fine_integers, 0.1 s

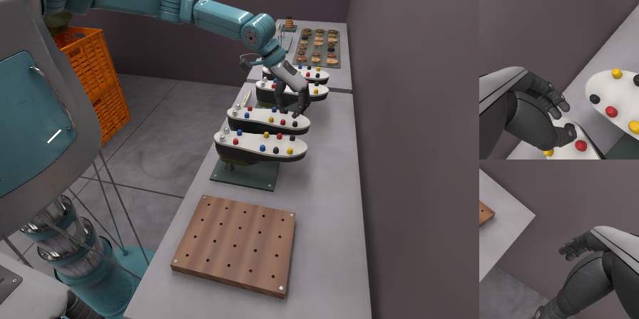R 407 -196 241, 0 0 -100, 100 0 0, 96, tips 15 -12 123, 21 106 124, 4 106 125. L 529 440 166, 0 1 -100, -100 8 0, 22, tips 15 -29 124, 24 -66 126, 6 -66 126. Base. Camera 627 -218 586, -26 68 -68, 94 34 -1
40713,-19625,24055,-22210,-22215,-3,9600,1502,-1200,12308,2122,10562,12426,404,10632,12533,52921,44028,16608,-21229,23045,65,2203,1490,-2851,12436,2420,-6556,12566,617,-6552,12560,0,0,0

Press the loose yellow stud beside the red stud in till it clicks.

40703,-19648,24012,-22211,-22214,0,9600,1500,-1198,12309,2123,10560,12426,403,10630,12534,51016,39531,16108,-18422,25447,37,2240,1523,-2804,12509,2417,-6562,12565,615,-6568,12566,-4,-3,-2
